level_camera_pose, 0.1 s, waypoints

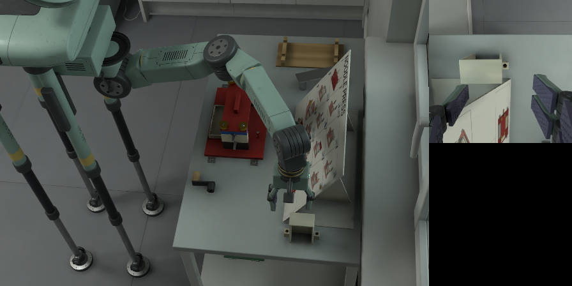R 46 1401 836, -2 100 -5, -99 -1 16, 75. Base. Camera 1560, -9 80 59, 99 11 0
R511850459498600495401499516075 B500500500

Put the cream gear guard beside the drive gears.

R517857456500600499401500515075 B500499500
